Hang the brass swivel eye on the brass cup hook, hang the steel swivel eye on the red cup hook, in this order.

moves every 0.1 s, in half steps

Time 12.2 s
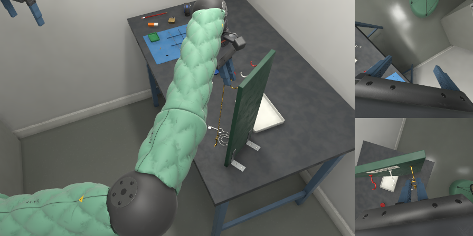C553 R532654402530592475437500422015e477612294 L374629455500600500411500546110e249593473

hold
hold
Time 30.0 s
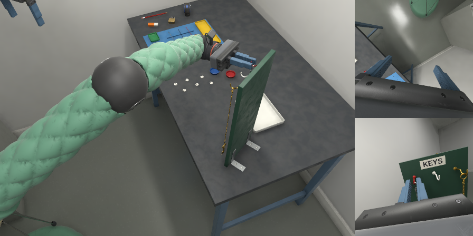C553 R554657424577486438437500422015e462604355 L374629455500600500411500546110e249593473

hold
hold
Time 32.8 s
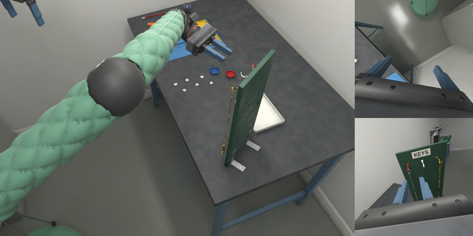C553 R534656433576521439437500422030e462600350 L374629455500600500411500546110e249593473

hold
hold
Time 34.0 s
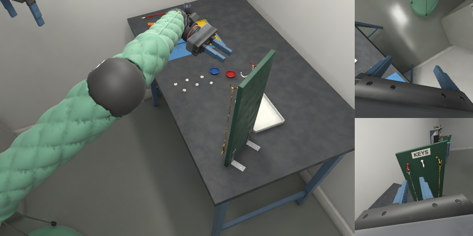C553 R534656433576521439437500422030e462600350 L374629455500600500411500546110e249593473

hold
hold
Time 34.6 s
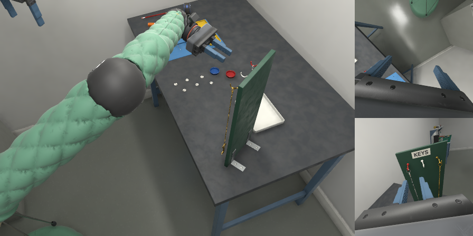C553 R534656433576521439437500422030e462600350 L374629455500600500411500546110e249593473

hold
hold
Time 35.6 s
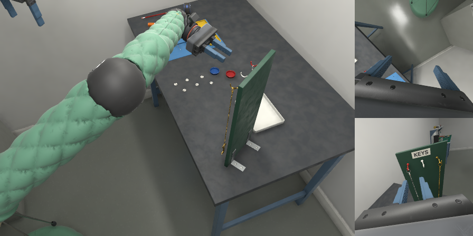C553 R534656433576521439437500422030e462600350 L374629455500600500411500546110e249593473

hold
hold
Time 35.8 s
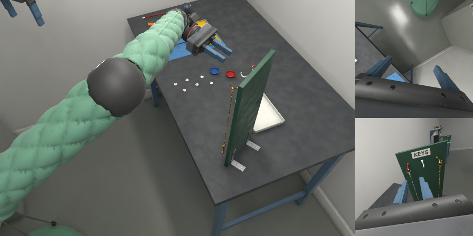C553 R534656433576521439437500422030e462600350 L374629455500600500411500546110e249593473

done
